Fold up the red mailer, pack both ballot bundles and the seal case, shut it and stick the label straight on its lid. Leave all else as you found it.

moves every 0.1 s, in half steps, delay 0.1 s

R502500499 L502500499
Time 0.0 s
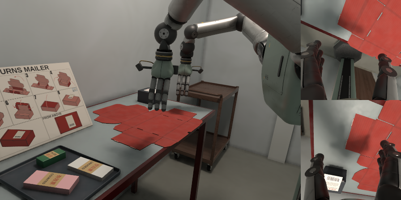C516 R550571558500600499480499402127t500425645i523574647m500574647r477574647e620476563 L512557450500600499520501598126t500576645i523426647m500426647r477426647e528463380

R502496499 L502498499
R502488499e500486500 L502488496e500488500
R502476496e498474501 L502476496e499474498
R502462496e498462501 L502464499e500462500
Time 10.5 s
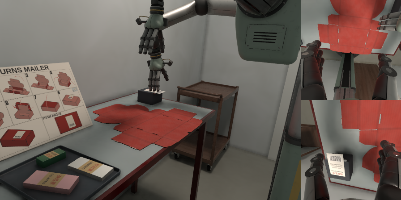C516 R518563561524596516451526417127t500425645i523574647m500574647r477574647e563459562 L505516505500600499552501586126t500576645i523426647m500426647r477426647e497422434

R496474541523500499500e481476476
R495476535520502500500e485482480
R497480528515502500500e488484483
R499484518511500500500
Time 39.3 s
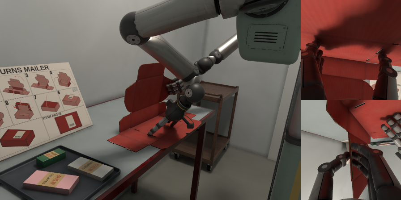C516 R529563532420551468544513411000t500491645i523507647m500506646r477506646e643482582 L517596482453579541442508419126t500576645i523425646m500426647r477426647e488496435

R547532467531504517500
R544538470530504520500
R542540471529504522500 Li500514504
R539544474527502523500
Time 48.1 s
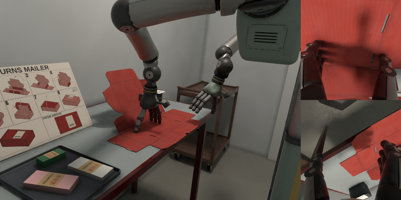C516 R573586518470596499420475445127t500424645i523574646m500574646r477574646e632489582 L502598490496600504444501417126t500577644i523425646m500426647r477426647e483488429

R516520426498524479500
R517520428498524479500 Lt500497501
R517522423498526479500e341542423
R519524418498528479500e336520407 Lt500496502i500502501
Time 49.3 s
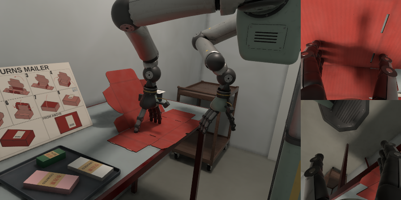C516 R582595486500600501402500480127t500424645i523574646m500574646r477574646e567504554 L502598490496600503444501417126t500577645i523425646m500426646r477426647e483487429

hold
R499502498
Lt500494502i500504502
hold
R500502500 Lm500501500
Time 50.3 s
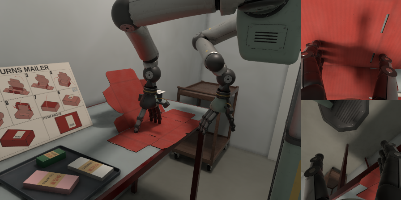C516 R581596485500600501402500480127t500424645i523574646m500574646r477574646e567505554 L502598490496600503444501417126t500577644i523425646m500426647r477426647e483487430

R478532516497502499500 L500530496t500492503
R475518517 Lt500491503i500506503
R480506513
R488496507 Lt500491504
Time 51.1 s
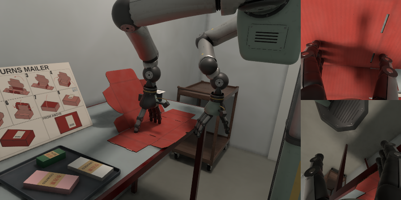C516 R576600488500600499402500480127t500424645i523574646m500574646r477570648e572505559 L502598490497600503444501417126t500577644i523425646m500426647r477426647e483487430

R489466505r500508497 Lt500489504
R479462511e482460503
R469460520r500512495e476440506 Lt500489505i500508503
R462462523r500514494e478432509
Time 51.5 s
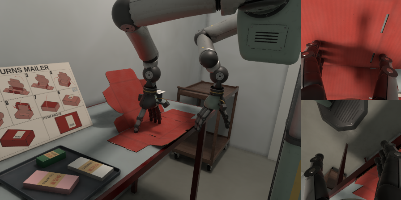C516 R575593489501600499402501480127t500424645i523574646m500574646r477566649e569499560 L502598490496600503445501417126t500577644i523425646m500426647r477426647e483487430

R457470527r500518493e493444514
R453478531r500522492 Lt500489504
R449486533r500525490 Li500509503
R457492527r500521490 Lt500489504m500502500
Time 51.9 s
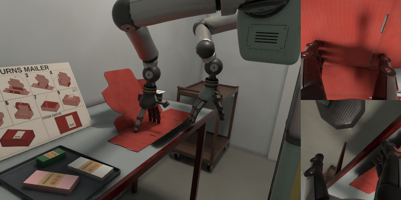C516 R569586494500600499402500480127t500424645i523574646m500574646r477567649e568488563 L501598491496600503446501416126t500576645i523425646m500426647r477426647e483487430

R469496518r500515492 Lt500488504i500510503
R482500510r500512494
Rr500510495 Li500510504m500502501
Rr500508496
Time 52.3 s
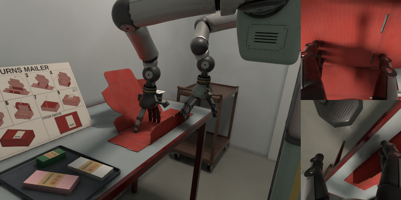C516 R562585498501600500402501480127t500424645i523574646m500574646r477579644e570485565 L501598491496600503446500416126t500577644i523425646m500426646r477426647e483487430

Rr500507497 Li500511504
R493502503r500506497
R484506513501498502500r500505498 Lt500487505i500512504
R476510521501496502500r500505498
R471516528r500503498
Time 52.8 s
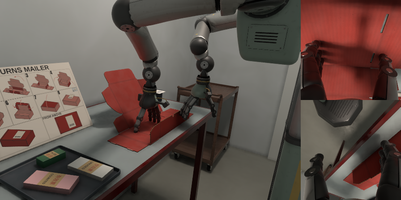C516 R561585499500600500402500479127t500424645i523574646m500574646r477579645e570484566 L501598491496600503446501416126t500577644i523425646m500426646r477426647e483487430

R467518529500498500500r500502499 Li500512505
R472518525r500501500 Lt500486505i500513505
R477516518r500499500 Lm500503502
Rr500499500
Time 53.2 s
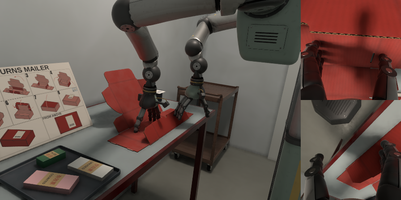C516 R555588504500600499403500476127t500424645i523574646m500574646r477579645e573484568 L501598491496600503446501416126t500576645i523425646m500426646r477426647e483487430

R501502502r500498500 Li500514505
R521494489r500499501e490496491 Lt500486505m500503501
R544492477r500498501e487498490
R571500467r500497502
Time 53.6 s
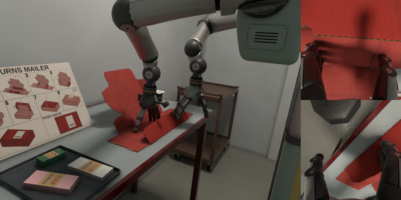C516 R556587504499600500403499477127t500424645i523574646m500574646r477578645e573484568 L501598491496600503446501416126t500576645i523425646m500426647r477426647e483487430

R586510476501498497500r500497501 Lt500485505i500515505
R586512502503492497500r500498501
R571510528504484494500 L508520492
R543506545505474491500 L509490492503506501500
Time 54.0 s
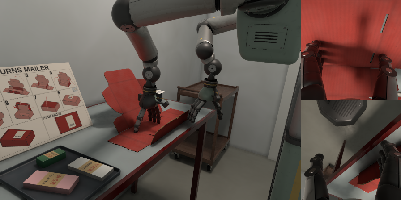C516 R572588500500600501403500475127t500424645i523574646m500574646r477574646e574488568 L501598491496600503446501416126t500576645i523425646m500426647r477426647e483487430

R519502550506468489500 L518462490508510499500i500516505
R511498552506466489500e519470518 L529450492519514498500i500507502m500500499
R512498547507466491500 L542456491528518494500t500506498i500492497m500498499
R511498550507466491500 L547470488532520493500t500511496i500488496
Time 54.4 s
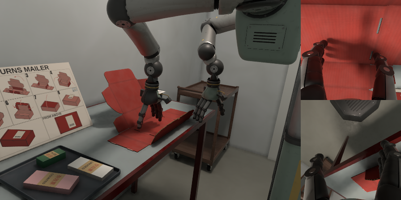C516 R579588511506600505412508454127t500424645i523574646m500574646r477574647e581485573 L505591490497599510441506420117t500563649i523439651m500428647r477426647e480483424

R511498550507466491500 L545476489532520493500t500511496i500489496
R511500550507466491500 L544478492530518494500
R511500552509466490500 L546478491532518493500
R510500553509466490500 L546480491532520493500e497510423
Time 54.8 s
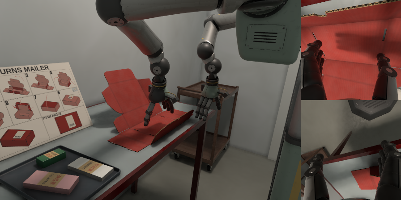C516 R581588522511599513427516433127t500424645i523574646m500574646r477574647e585481576 L515584488506595532431527433126t500574646i523427647m500426647r477426647e476484407

R510500548507468491500 L545480489531520491500
R509500537505474491500 L544480490531518491500t500501500
R507500525505482496500 L544480492532518493500
L546480491532520493500
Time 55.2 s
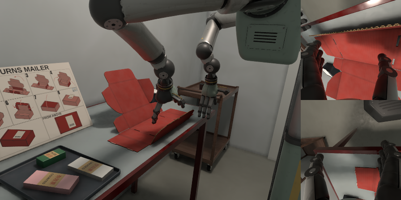C516 R583587533514597520446524420127t500424645i523574646m500574646r477574647e588478577 L525579487517584551425545451126t500575645i523426646m500426647r477426647e477487391

R503502501502498499500 L543480493530518494500
L536484493526516495500
L525490493518512497500
L514496496510506498500
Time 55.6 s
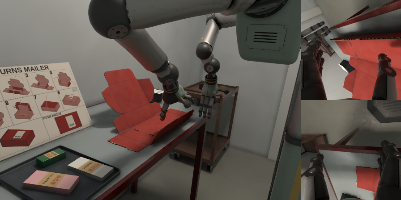C516 R583587534514597522449526418127t500424645i523574646m500574646r477574647e588478577 L534574486528571565422556472126t500576645i523426646m500426647r477426647e480492378

hold
hold
L502502499
hold
hold
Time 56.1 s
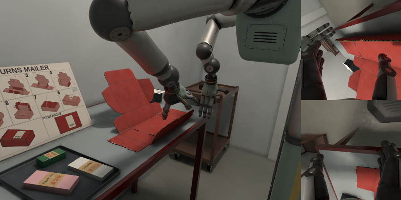C516 R583587534514597522449526418127t500424645i523574646m500574646r477574647e588478577 L535573485530568567422558477126t500576645i523426646m500426647r477426647e480492376

R502504499 L504504498
hold
R502502499
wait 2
Li500501499m500500499
Li500510503m500510503
Li500514504m500514504
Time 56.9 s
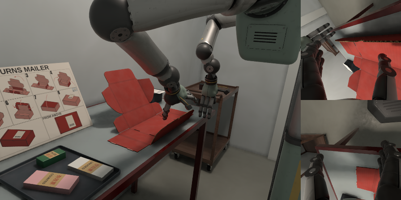C516 R583587534514597522449526418127t500424645i523574646m500574646r477574647e588478577 L536574485530568567422558477126t500576645i523427646m500427646r477426647e480493376

Li500514504m500514504
Li500514503m500514503
Li500514502m500514502
Li500515502m500515502
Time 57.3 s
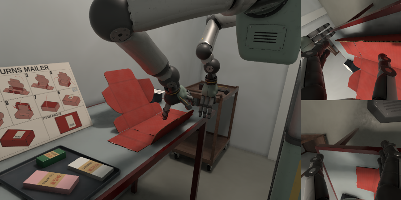C516 R583587534514597522449526418127t500424645i523574646m500574646r477574647e588478577 L536574485530568567422558477114t500576645i523445651m500444651r477426647e480493376

Li500515501m500515501
Li500514500m500514500
Li500514500m500514500
Li500514499m500514499
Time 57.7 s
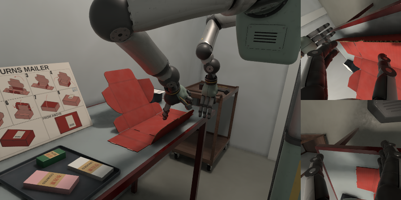C516 R583587534514597522449526418127t500424645i523574646m500574646r477574647e588478577 L536574485530568567422558477096t500576645i523462652m500462652r477426647e480493376

Li500514498m500514498
L502502499i500514498m500514498
L506510498504500505500i500514497m500514497
L507522495506500508500t500501499i500514496m500514496
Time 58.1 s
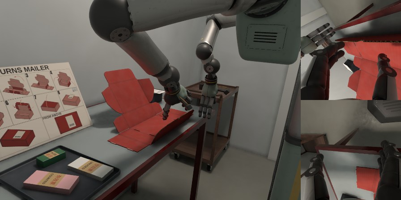C516 R583587534514597522449526418127t500424645i523574646m500574646r477574647e588478577 L536574486530568567422558477079t500576645i523479650m500479650r477426647e480493376

L505542496506500508500i500513496m500513496
L503558497t500502499i500513495m500513495e508530509
L502554499501500502500i500510495m500513494
L500540500t500502500i500507496m500512494
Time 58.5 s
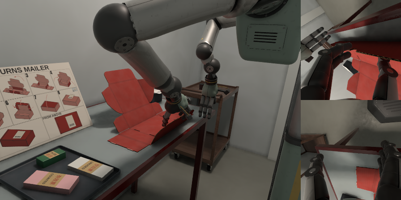C516 R583587534514597522449526418127t500424645i523574646m500574646r477574647e588478577 L536583485527567569419555479064t500577644i523495645m500495645r477426647e482498376

L498532501t500501500i500505496m500512493
L496530500i500504496m500512493
R502502499 L490522502493494490500m500511493
L482518508488490477500t500503498i500503497m500511493
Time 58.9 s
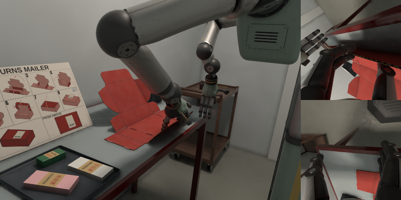C516 R583587534514597522449526418127t500424645i523574646m500574646r477574647e588478577 L536587486527567570419555479059t500578644i523502640m500502641r477426647e483501378

L478516509487488469500t500507496
L478516509486486467500t500510494i500501499
L480518509486486467500t500513492
L479518507488486466500t500515491
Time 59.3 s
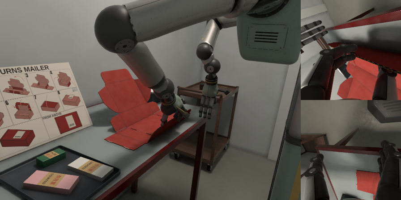C516 R583587534514597522449526418127t500424645i523574646m500574646r477574647e588478577 L533585488533568566432565467057t500579644i523504638m500504639r477426647e482499380

L480518504488486466500
L482520503488488468500t500499501m500507496e499504509
L490522498494492476500t500498501m500505497
L500522496500498485500
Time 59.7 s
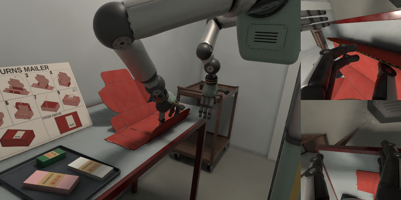C516 R583587534514597522449526418127t500424645i523574646m500574646r477574647e588478577 L529583491539568562448572454047t500577645i523503638m500512634r477426647e480497383

Lt500506497i500503498
Lt500514492i500505496
L511520495506500493500t500518490i500507495
L516522491509504505500t500520488i500508494
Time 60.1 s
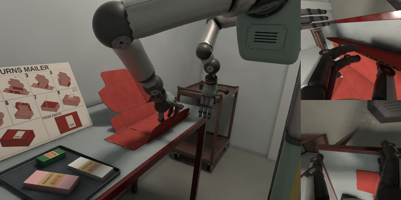C516 R583587534514597522449526418127t500424645i523574646m500574646r477574647e588478577 L529583491540567562449573454045t500577645i523503638m500514633r477426647e480497383

L522524484511510515500t500519487
L520518485508512523500t500517489i500502499
L517512488505510526500i500497503
L508508494508508525500t500511493i500495504
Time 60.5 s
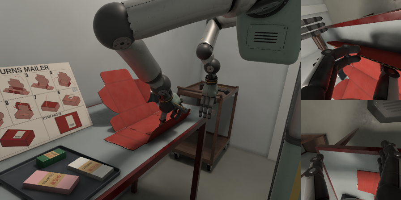C516 R583587534514597522449526418127t500424645i523574646m500574646r477574647e588478577 L532584489533571562434565462053t500585640i523509634m500514633r477426647e481497383

L503506497508504514500t500501500
Lt500490507
Lt500487508
Lt500488507
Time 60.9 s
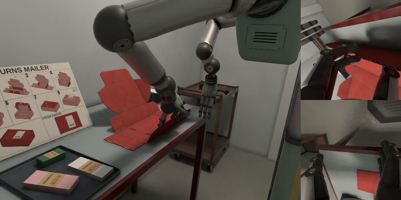C516 R583587534514597522449526418127t500424645i523574646m500574646r477574647e588478577 L533585489528571564428560466055t500587639i523505637m500514633r477426647e481498382

L502502499501500502500
R501502497 L500502500502502506500t500496502
L499504498505504511500
R501502497 L499510498508508514500
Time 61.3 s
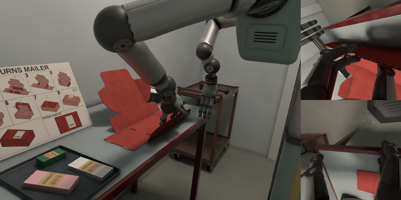C516 R583587534514597522449526418127t500424645i523574646m500574646r477574647e588478577 L532585489527571565426558467046t500578644i523505637m500514633r477426647e481499382

L499516498507508512500t500501500
R500502500500502500500 L497518497503506501500
R500502500 L497518497499504494500t500501499
L496520500t500503498
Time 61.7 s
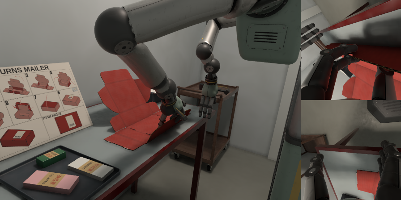C516 R583587534514597522449526418127t500424645i523574646m500574646r477574647e587478577 L532587489527570566421555473046t500577645i523505637m500514633r477426647e482500382

Lt500504497
hold
L500518500
hold
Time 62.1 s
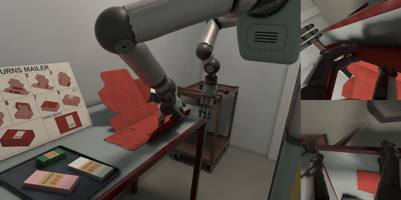C516 R583587534514597522448526418127t500424645i523574646m500574646r477574647e587478577 L532587489526571565421554472044t500576645i523505637m500514633r477426647e482499382

hold
hold
R498502501
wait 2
L491514504498496479500
L484510509494490466500
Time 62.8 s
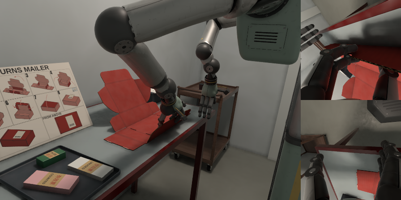C516 R583587534514597522448526418127t500424645i523574646m500574646r477574647e587478577 L532587489526571565421554472045t500576644i523505637m500514633r477426647e481499382

L481510511492486460500
L482510510492486460500i500499501
L484512509492488460500i500498501
L487512506494488461500e502508506
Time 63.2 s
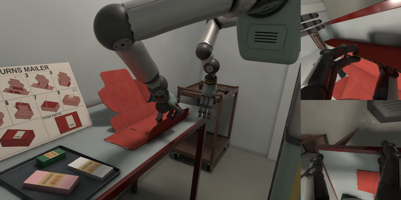C516 R583587534514597522448526418127t500424645i523574646m500574646r477574647e587478577 L528585491534570563436566461044t500576644i523505637m500514633r477426647e481498383

L494516502499492472500i500498501
L504518498502498484500
Li500501499
hold
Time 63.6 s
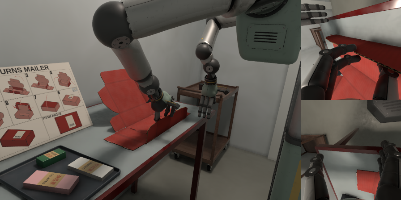C516 R583587534514597522449526418127t500424645i523574646m500574646r477574647e587478577 L525584492540567562449573454044t500576644i523502639m500514633r477426647e480496384

Rt500498499i500502499m500501499r500502499 Li500502499
Rt500495497i500505497m500505497r500505497 Li500504498
Rt500492495i500508495m500508495r500508495 Li500505498
Rt500490494i500510494m500511494r500510494 Li500506497
Rt500488492i500512492m500511492r500511492
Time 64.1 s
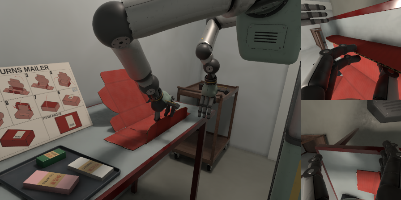C516 R583587534514597522449526418127t500420642i523578644m500578644r477578644e587478577 L525584493540567562449573454045t500576644i523504638m500514633r477426647e480496384

Rt500488491i500512492m500512492r500512492 Li500505496
Rt500487490i500513492m500512492r500513492
Rt500487489i500513492m500513492r500513491
Rt500490491m500510493r500510493
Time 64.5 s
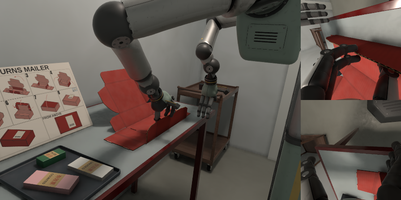C516 R583587534514597522449526418127t500408634i523593635m500592635r477593635e587478577 L525584493540567562449573454045t500577644i523505637m500514633r477426647e480496384

Ri500505496m500506496
hold
R498500501i500501499
R483500512
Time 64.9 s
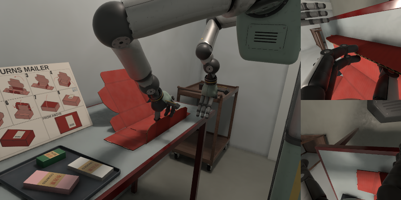C516 R583587534514597522448526418127t500398625i523601629m500602628r477602628e587478577 L525584493540567562449573454045t500577644i523506636m500514633r477426647e480496384

R462500523
R448500531
R439498535
R434498535
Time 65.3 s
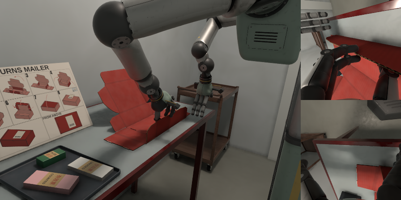C516 R576587539514596522449526418127t500398625i523601629m500603628r477603628e588476578 L525584493540567562449573454045t500577644i523507636m500514633r477426647e480496384

R430500530e479486492
R427502518e466486486 Li500496503
R426500506501502502500 Li500493505
R426500490 Li500490506
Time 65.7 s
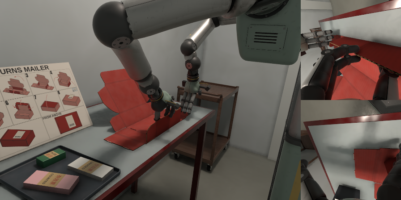C516 R561587545514596522449526418127t500398625i523601629m500603628r477602629e584473576 L525584493540567562449573454045t500576644i523507635m500514633r477426647e480497384

R430502478 Li500497501
R439502465 Li500502498
R466502471 Li500507496
R489502485i500504497 Li500507496
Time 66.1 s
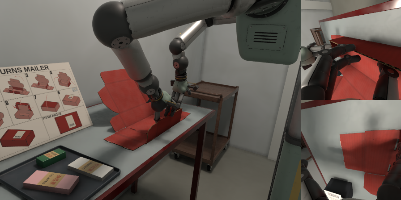C516 R546587541514596522448526419127t500398625i523599631m500602629r477602629e573474570 L525584493540567562449573454045t500576644i523501639m500514633r477426647e480496384

Ri500504497 Li500503498
Ri500504497 Li500499501
R500502500 L500502500500500500500
Ri500503497
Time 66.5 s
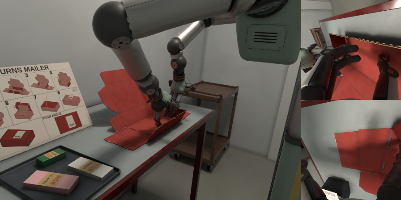C516 R544586539514597522448526419127t500398625i523602629m500602629r477602628e571474568 L525584493540567562449573454044t500576644i523506636m500514633r477426647e480496384

hold
L504502498i500499500
hold
hold
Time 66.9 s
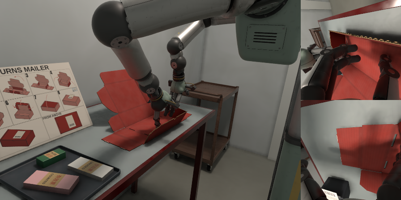C516 R544586539514597522448526419127t500398625i523603628m500602629r477602628e571474568 L525583493540568562448572454048t500580643i523505637m500514633r477426647e480496385

R493504490 L508514494503500492500
R487504475 L512522493506498489500
R491502463i500502498 L514526492504498489500
R499502468e477498482
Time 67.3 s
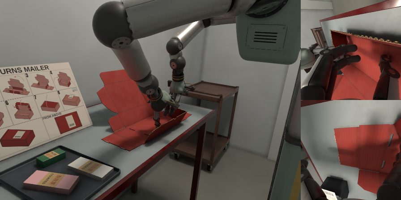C516 R542587536514597522448526419127t500398625i523602629m500602629r477602628e569475567 L524583493540566563450574455049t500581642i523504637m500514633r477426647e480497383

R501502506e494486496
R501502554
R515502585 L515524496
R529502598i500502499
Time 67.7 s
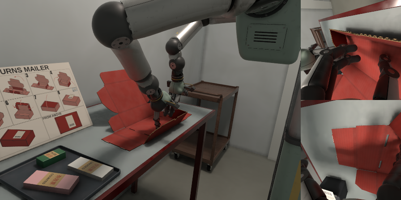C516 R542587538514596522448526419127t500398625i523602629m500602629r477602628e569473566 L524583492540567563449573455047t500579643i523504637m500514633r477426647e480496384

R525500604i500501499
R512500604i500499501e552486530
R489500601
R464500594500500500500
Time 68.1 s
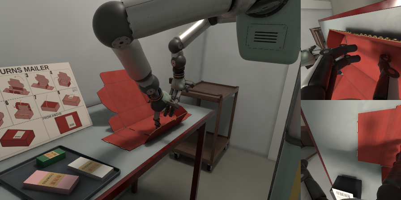C516 R546587560514597522448526419127t500398625i523603628m500602629r477602628e582470575 L524583492539568562448572454047t500578643i523504637m500514633r477426647e480496384

R440500578
R420502563
R409502546
R403500533
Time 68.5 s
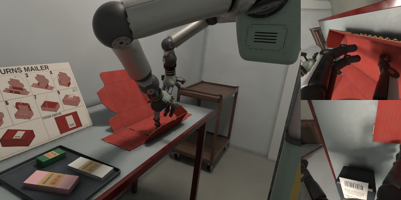C516 R534587577514597522448526418127t500398625i523602629m500602629r477602628e579471574 L524583492539568562448572454047t500578643i523504637m500514633r477426647e480497384

R418500501
R442500471
R488500462
R530502463
